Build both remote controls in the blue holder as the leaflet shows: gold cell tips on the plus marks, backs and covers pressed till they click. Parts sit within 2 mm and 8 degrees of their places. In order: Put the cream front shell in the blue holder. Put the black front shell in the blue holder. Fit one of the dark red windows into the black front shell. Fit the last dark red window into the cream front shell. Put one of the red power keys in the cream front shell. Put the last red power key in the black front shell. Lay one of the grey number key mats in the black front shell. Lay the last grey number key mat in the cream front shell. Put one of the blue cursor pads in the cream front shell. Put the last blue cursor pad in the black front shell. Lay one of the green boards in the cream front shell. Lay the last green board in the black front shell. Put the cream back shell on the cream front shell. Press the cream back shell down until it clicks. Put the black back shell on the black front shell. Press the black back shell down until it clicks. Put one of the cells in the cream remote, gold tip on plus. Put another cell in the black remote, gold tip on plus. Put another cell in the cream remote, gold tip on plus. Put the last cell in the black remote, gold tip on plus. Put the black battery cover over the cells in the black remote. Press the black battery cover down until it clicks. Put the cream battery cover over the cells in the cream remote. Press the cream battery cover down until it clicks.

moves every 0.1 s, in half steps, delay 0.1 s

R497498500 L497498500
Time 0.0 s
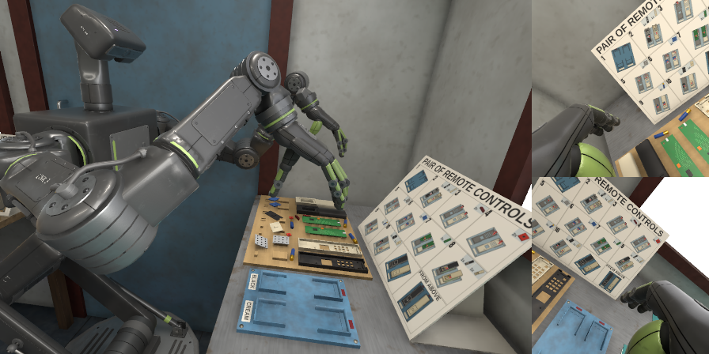C520 R521549367499600500599501488096t515488623i521606624m504606625r487607622l472604602e457539317 L548549459500600500401500512096t515512623i521394624m504394625r487393622l472396602e487562484

B500495500
B501483500
L497496497 B501470500
B501465500
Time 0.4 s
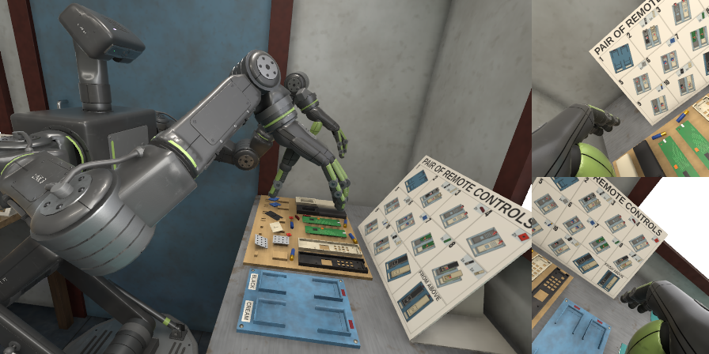C520 R520549362499600499599501488096t515488623i521606624m504606625r487607622l472604602e456539310 L547549454499600499401500512096t515512623i521394624m504394625r487393622l472396602e486562477

B501472500
B501486500
hold
hold
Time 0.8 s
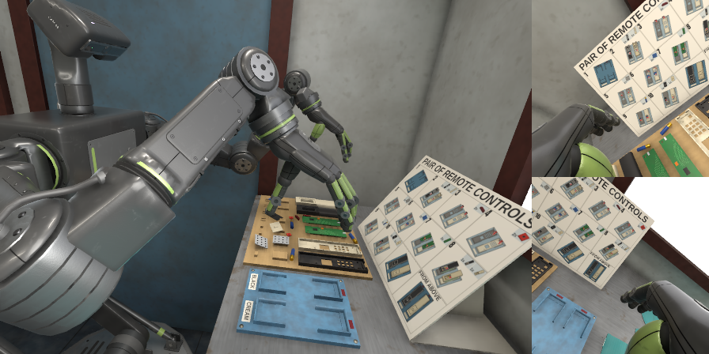C520 R519549352499600501599501488096t515488623i521606624m504606625r487607622l472604602e456539303 L547548444500600500401500512096t515512623i521394624m504394625r487393622l472396602e485562470

R499496508
hold
hold
hold
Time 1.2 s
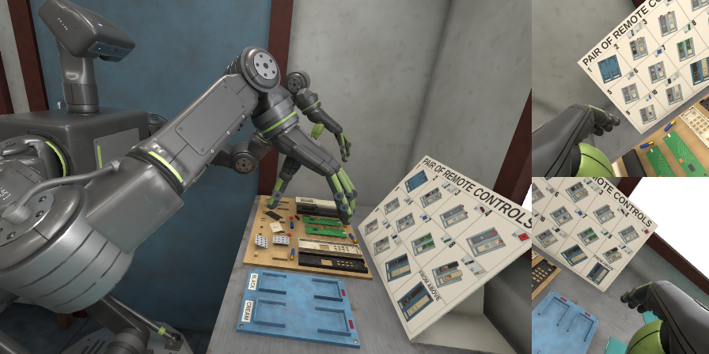C520 R520549353499600500599501488096t515488623i521606624m504606625r487607622l472604602e455539303 L547548445500600500401500512096t515512623i521394624m504394625r487393622l472396602e485562470

hold
hold
L515522490496502490500
L531548475494506481500
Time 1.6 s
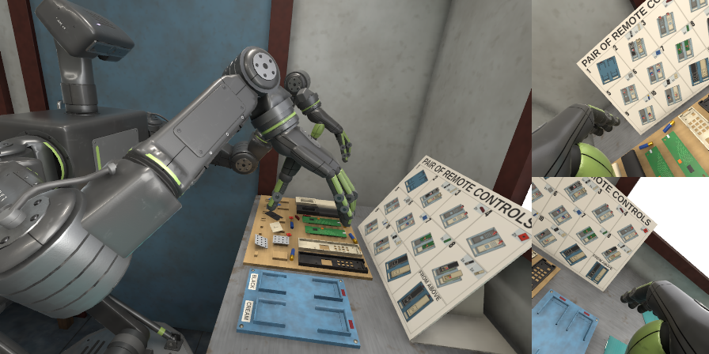C520 R519549353499600500599501488096t515488623i521606624m504606625r487607622l472604602e455539303 L548550445503600499401503512096t515512623i521394624m504394625r487393622l472396602e485564470

L538566467493508477500
L535568464490508471500
L529570461488508468500
L522572459487508467500
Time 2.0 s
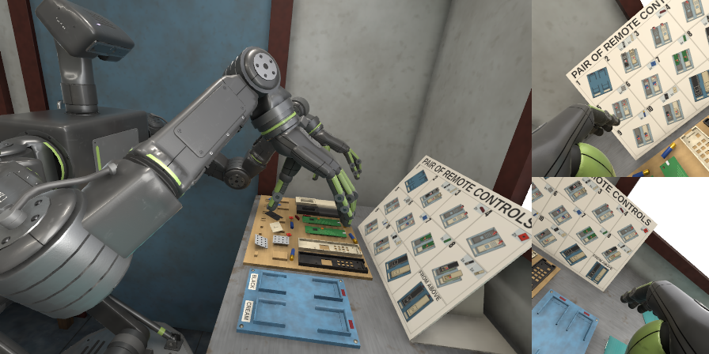C520 R520549353499600500599501488096t515488623i521606624m504606625r487607622l472604602e455539303 L557565437522597492404523517096t515512623i521394624m504394625r487393622l472396602e479580470

L511572458485508465500
L503570458484510461500
L488564462483508459500e426584525
L474558464480508459500e417576533
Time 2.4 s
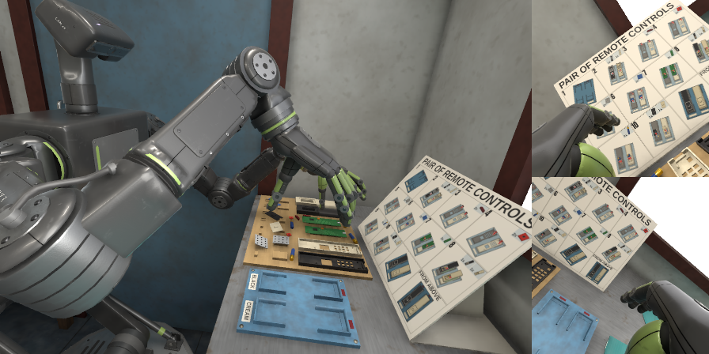C520 R520549353499600500599501488096t515488623i521606624m504606625r487607622l472604602e455539303 L559580427548586480416551519096t515512623i521394624m504394625r487393622l472396602e465599472

L457548469479508458500
L441540472477508456500
L426528480477506456500
L412516487476506455500
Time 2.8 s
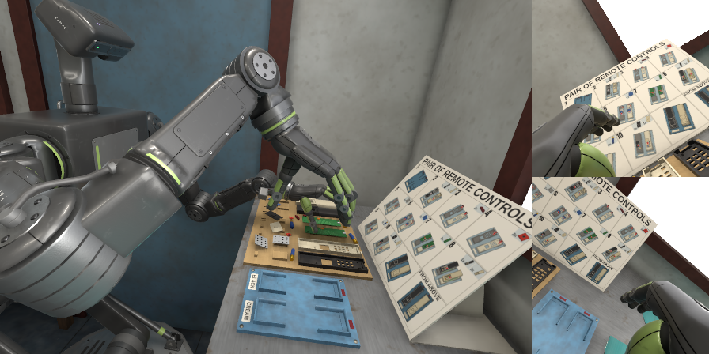C520 R519549353499600500599501488096t515488623i521606624m504606625r487607622l472604602e455539303 L549588421570562466438577513096t515512623i521394624m504394625r487393622l472396602e442615474

L398504496476504455500
L389494507476502455500
L377482515476500455500
L370474522477498456500
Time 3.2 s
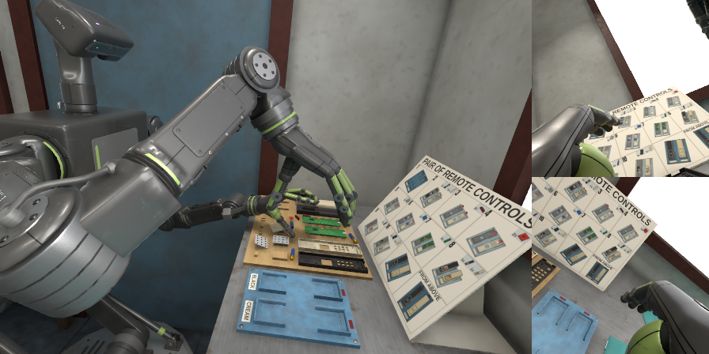C520 R519549353499600500599501488096t515488623i521606624m504606625r487607622l472604602e455539303 L525587421585529456468595500096t515512623i521394624m504394625r487393622l472396602e412623471

L367468527479496458500
L365462534479496458500
L364456537480496459500e388472508
L364452537483494459500e395466518
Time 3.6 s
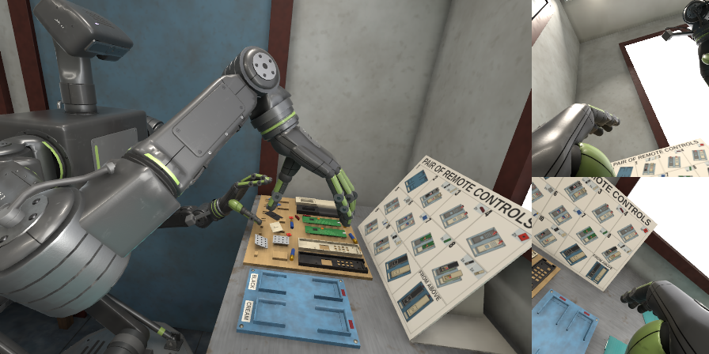C520 R519549353499600500599501488096t515488623i521606624m504606625r487607622l472604602e456539303 L495578427590494457499599485096t515512623i521394624m504394625r487393622l472396602e384619471

L369452536485494462500e414460539
L376452535487494464500e435456568
L386454534488494468500e455454579
L397458532488494471500e458456558
